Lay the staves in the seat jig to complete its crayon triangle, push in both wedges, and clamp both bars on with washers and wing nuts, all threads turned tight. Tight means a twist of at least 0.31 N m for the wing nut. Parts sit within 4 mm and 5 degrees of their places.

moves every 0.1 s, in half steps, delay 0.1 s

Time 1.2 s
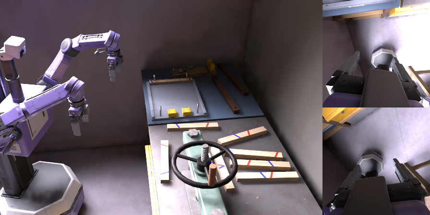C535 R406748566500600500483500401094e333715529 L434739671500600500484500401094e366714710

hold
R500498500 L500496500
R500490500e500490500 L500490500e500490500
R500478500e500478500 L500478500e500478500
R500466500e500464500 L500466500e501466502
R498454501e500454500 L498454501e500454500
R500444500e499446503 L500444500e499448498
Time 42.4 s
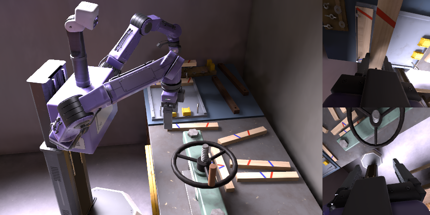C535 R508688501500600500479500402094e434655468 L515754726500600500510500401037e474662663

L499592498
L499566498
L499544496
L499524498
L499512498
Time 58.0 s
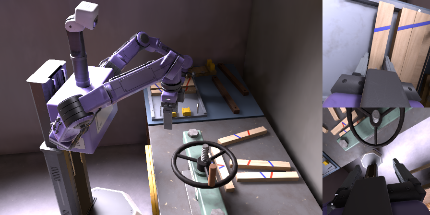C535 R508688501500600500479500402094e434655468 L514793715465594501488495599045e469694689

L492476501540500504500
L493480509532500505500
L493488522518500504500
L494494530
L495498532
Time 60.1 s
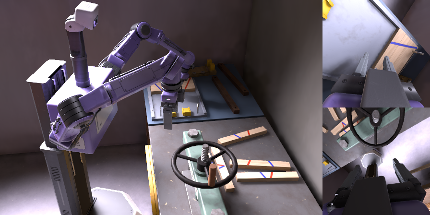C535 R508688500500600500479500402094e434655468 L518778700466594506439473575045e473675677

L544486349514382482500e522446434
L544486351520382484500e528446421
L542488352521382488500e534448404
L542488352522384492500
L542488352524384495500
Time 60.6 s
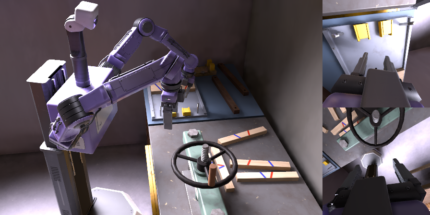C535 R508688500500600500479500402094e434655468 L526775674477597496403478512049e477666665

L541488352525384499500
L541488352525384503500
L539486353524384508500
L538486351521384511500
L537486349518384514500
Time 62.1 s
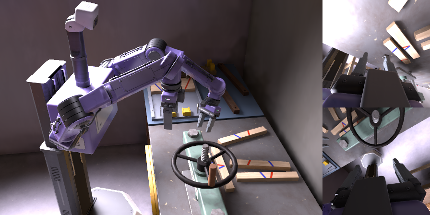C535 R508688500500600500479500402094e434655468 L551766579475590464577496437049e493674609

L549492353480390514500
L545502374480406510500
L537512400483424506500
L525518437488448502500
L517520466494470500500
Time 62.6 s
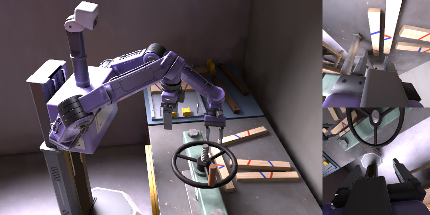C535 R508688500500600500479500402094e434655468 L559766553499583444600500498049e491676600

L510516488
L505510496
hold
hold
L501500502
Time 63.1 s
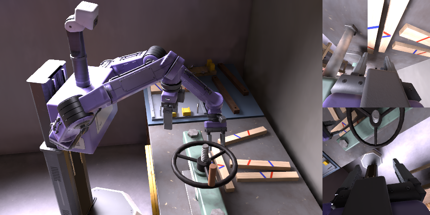C535 R508688500500600500479500402094e434655468 L561769549504582443600500508049e492677600

L501500502
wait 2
L495512498
L489530493
L481560488e515524505
L475586484
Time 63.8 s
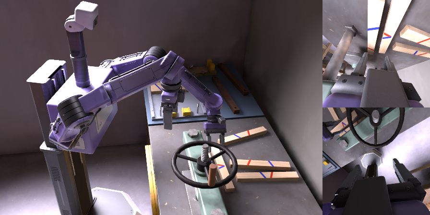C535 R508688500500600500479500402094e434655468 L560771549504582443600500507049e492677600

L471604481
L472608483
L480596486
L486576492
L494550496
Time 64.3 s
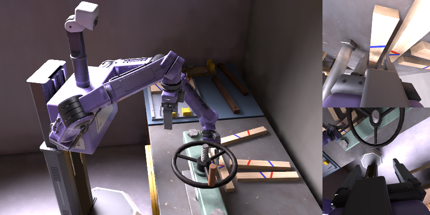C535 R508688500500600500479500402094e434655468 L555792546504582443600500507049e497689599

L496532500
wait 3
L501500502500500500460
L501500502500500500460
L500500500500500500460
L500500500
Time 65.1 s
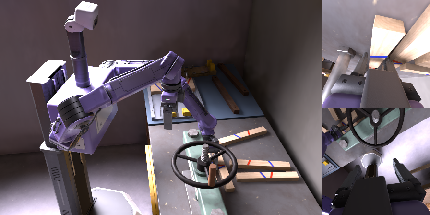C535 R508688500500600500479500402094e434655468 L555796546504582443600500507049e498692600

hold
hold
L500500500500500500463
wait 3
L500494500
L500488500
L501472504500498500500
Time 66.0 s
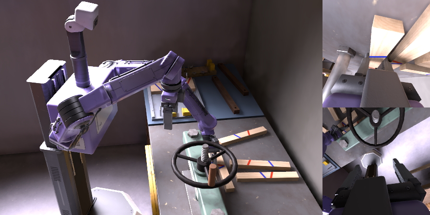C535 R508688500500600500479500402094e434655468 L555796546504582443600500507037e498691599

L502454512500496500500
L509436535498492501500e486444514
L515424563498486501500e483430528
L525422600498476501500
L531424627500470500500
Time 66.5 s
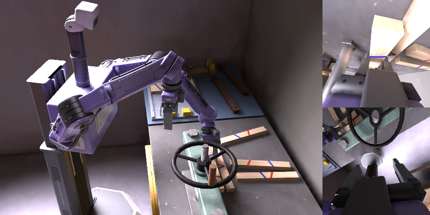C535 R508688500500600500479500402094e434655468 L557784554508582443599500515037e495681603

L535430649500466500500
L533432656500464500500
L531436661500462500500e479442570
L527440663500462500500e475448565
L518442666500460500500e472450562
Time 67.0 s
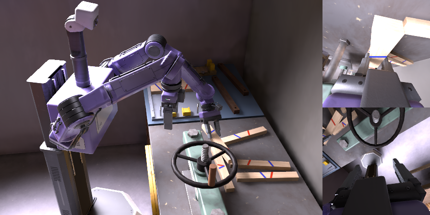C535 R508688500500600500479500402094e434655468 L563771585523582447592500539037e491667618

L510446667500460500500
L498450670500458500500
L489454671500458500500
L481458672500458500500e458462559
L473462673500456500500e458466552
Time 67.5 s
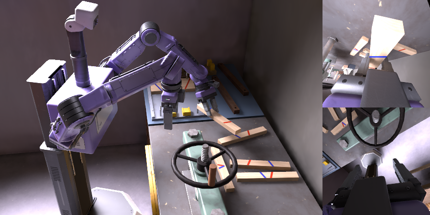C535 R508688500500600500479500402094e434655468 L563761618537582455577500563037e484658631

L463468670500456500500
L455472669500454500500
L443480667501454502500
L433488664501454502500e456478549
L422496662501454502500e457482546
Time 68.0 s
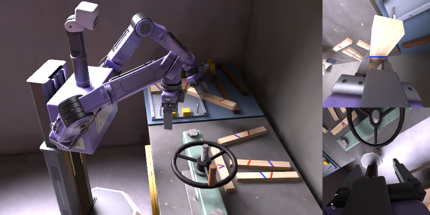C535 R508688500500600500479500402094e434655468 L555756649547582467557500582037e476653639

L414502658500452500500e457484546
L405508651500452500500e461488538
L397514646500452500500e481494518
L387522637503450501500e499500503
L380526631503450501500e511506500
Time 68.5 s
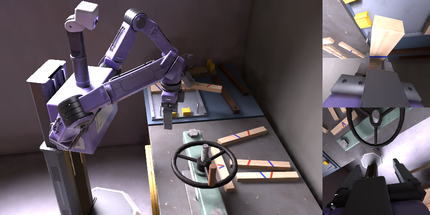C535 R508688501500600500479500402094e434655468 L535758682556582485524501597037e468650648

L377532623503450501500e519514506
L378538614502452499500e517520522
L394544598502460499500e512522536
L412546578503468501500
L442542550503480501500
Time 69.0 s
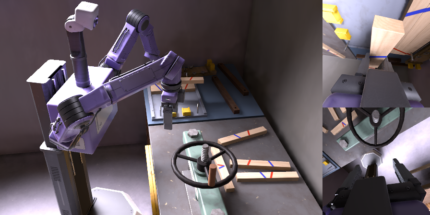C535 R508688500500600500479500402094e434655468 L514765702558582502495501600037e470652651

L466534528501488502500
L485522510500494500500
L495512504
hold
hold
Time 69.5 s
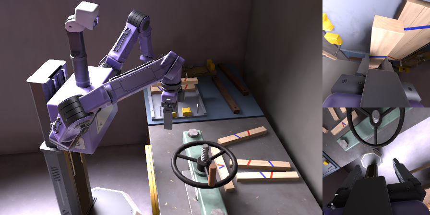C535 R508688500500600500479500402094e434655468 L508771707557582507488501599037e471656657

hold
hold
L499512498
L500530496501500497500
L499558492e514532537
L498578490501502497500
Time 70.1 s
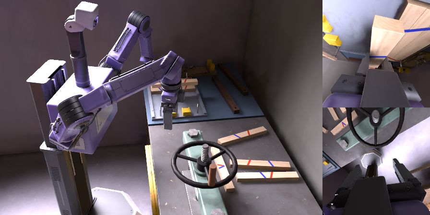C535 R508688500500600500479500402094e434655468 L508774706557582507488500599037e471656659

L499584492
L500578494
L499560496
L497544497
L497528499
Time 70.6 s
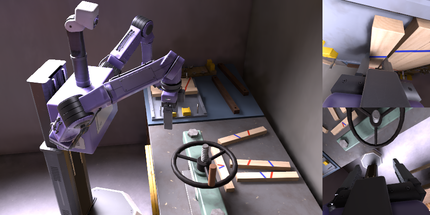C535 R508688501500600500479500402094e434655468 L508790705558581507489500599037e474667670

L499520498502500499510
L500510500500500500508
L502504499502500499500
L511498500507500502500
L522492500518500504500e526494467
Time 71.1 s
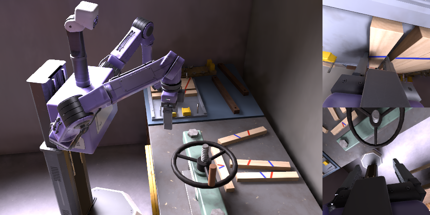C535 R508688500500600500479500402094e434655468 L508792705558581507489500599045e475669671

L541484502532500505500e547492437
L552480502543500505500
L549480505541500506500
L537486512532500505500
L519492523
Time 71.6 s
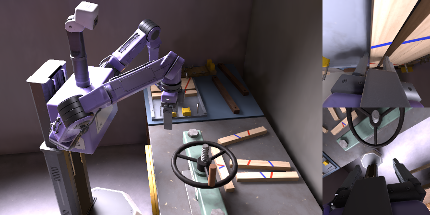C535 R508688500500600500479500402094e434655468 L517789706555580525489477597045e483668660

L507496529509500501500
L499498532
L497500527
hold
hold
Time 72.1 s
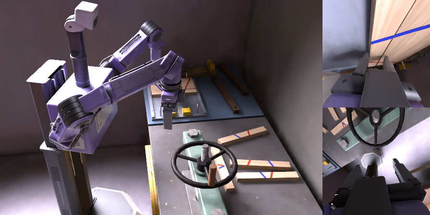C535 R508688500500600500479500402094e434655468 L518789711554579530489471595045e485670658

hold
hold
L500496500
L501488497
L502474495
L509460490500498500500
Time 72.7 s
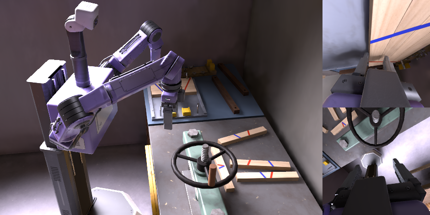C535 R508688500500600500479500402094e434655468 L518787711554578530489471595045e485669657

L526448479496496501500
L549442465493492505500
L580446444490488508500
L604454424487484511500
L624462409485482512500
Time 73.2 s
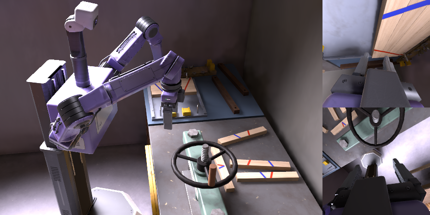C535 R508688500500600500479500402094e434655468 L526778705551581529485475596045e482661652

L632468401483482513519
L635468398483480511500
L635468398480480510500e501520538
L635468398480478510500e524534523
L634470396480478510500
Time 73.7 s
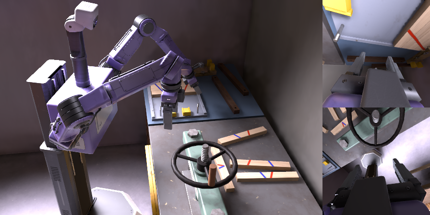C535 R508688501500600500479500402094e434655468 L556771683540588525473485595064e479661654

L633474394479478508500
L630478398479478506500
L619490406479480506500
L602504419482484504500
L574518440486488503500
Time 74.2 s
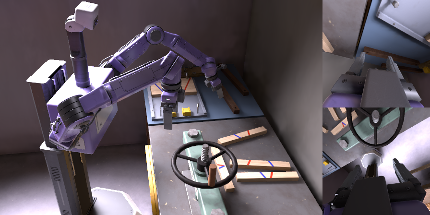C535 R508688500500600500479500402094e434655468 L581767664532593518460496591064e492674651

L546524463
L523520483496496500500
L509512495
hold
hold
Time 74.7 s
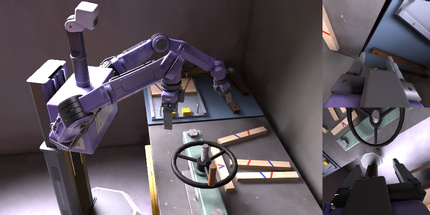C535 R508688500500600500479500402094e434655468 L588770659531594515456500590064e496680648

hold
B500500497
B500500487
B500500472
R499500496 L500498496 B500500456
B500500443
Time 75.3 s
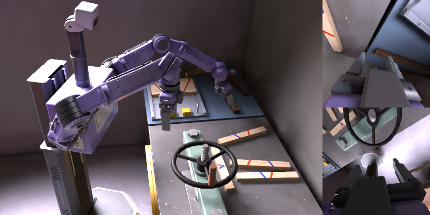C535 R504688496500600500474500404094e427655466 L592771650531594513461500592064e501680642

R498500494 L500498494 B500500433
R497500497 L500500496 B500500427
B500500423
B500500423
L499498498 B500500426
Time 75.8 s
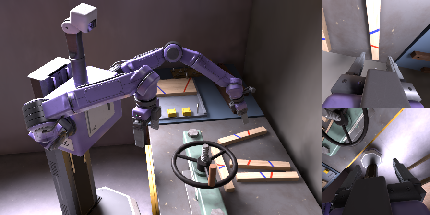C535 R485688475500600500453500412094e405655463 L604771606534594506482500598064e513680620

B500500433
B500500442
L501500504 B500500454
L501500504 B500500467
R503500503 L502500506 B500500483
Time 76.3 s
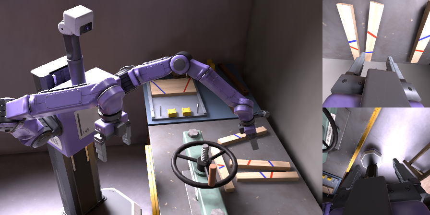C535 R461688458500600500434500424094e380655465 L607770559534594499505499600064e522680594

hold
L500500506e497496499
R503498503 Le497496497
hold
hold
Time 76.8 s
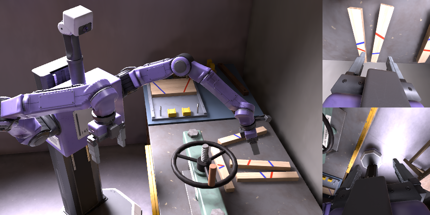C535 R458688457500600500432500426094e378655466 L607770554534594498508500600064e522680590

hold
hold
L500502500
L500514500
L499530503
L500560504
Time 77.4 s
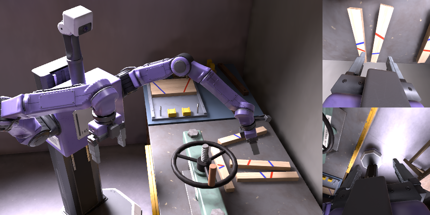C535 R458688457500600500432500426094e378655466 L607771554534594498508500600064e522681590

L498584507
L498604507
L498608505
L500596504
L499576503
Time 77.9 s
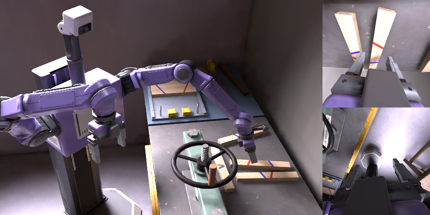C535 R458688457500600500432500426094e378655466 L606789555534594498508499600064e526692588

L499550503
L500530500
hold
L500506500
hold
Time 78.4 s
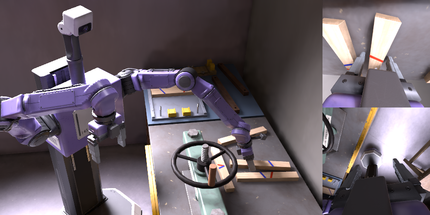C535 R458688457500600500432500426094e378655466 L606798555534594498508500600064e527697587

L500500500498500501460
L500500500498500501460
L500500500500500500460
L500500500500500500490
L500500500500500500490
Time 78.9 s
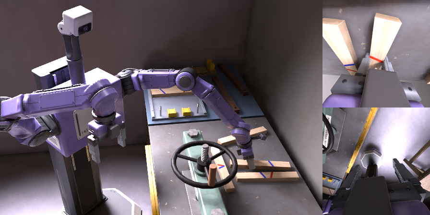C535 R458688457500600500432500426094e378655466 L606798555534594497508500600037e527697588

L500500500500500500490
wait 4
L500496500
L498488501
L497474503500498500500e495476498
L495456508500494500500
L486436526500482500500
L476422550500468500500
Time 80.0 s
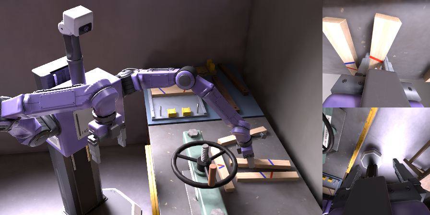C535 R458688457500600500432500426094e378655466 L606794556534594498506500600037e526692588

L460418581500450500500
L446418606500434500500
L438424624500422500500
L432428632502418499500
L429432636502416499500
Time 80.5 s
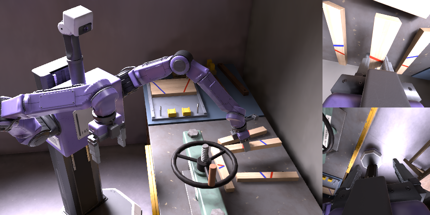C535 R458688457500600500432500426094e378655466 L598780571533594508473501596037e520675591

L430436637503414501500
L427440636501414502500e454438532
L427446634501414502500e458448537
L427452634502414499500
L426456633502414499500
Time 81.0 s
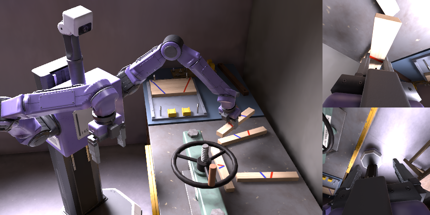C535 R458688457500600500432500426094e378655466 L583766601521594526421501561037e508659598

L426458633503414501500
L425462631503414501500
L425468631503414501500
L425476629503414501500e485486523
L425482629500414500500e492492524
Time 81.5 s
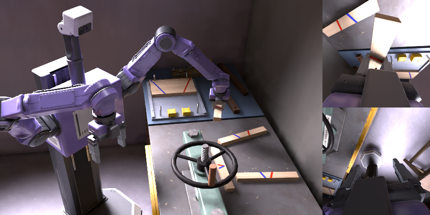C535 R458688457500600500432500426094e378655466 L570760624504594534401500512037e503654602

L424488627500414500500
L426494626502414499500
L425498624503414501500
L427504624503414501500
L427506624501416502500
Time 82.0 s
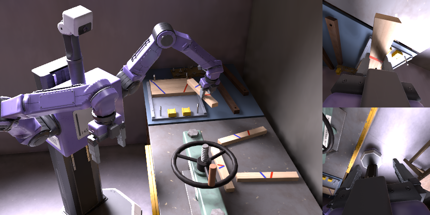C535 R458688457500600500432500426094e378655466 L555758650485594530411500454037e502653609

L429512623501416502500
L429516623501416502500
L428520621503416501500
L430524620503416501500
L433530617503418501500e522556575
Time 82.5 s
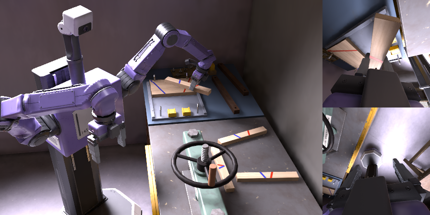C535 R458688457500600500432500426094e378655466 L539761677469594514458500409037e506660625

L436536614503422501500e521564578
L445542598503434501500
L456544576502448499500
L472540549502466499500
L483530528500480500500
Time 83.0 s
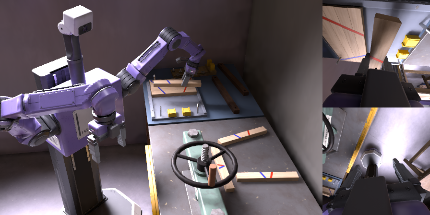C535 R458688457500600500432500426094e378655466 L528768696466594499503500400037e509670637

L493520511
L497510503
hold
L500500500
hold
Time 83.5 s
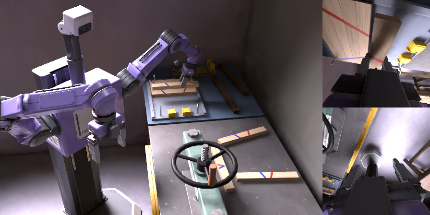C535 R458688457500600500432500426094e378655466 L526772699466594496512500401037e509674641

hold
L499514498
L499530496
L500558496
L502578493
L500584496
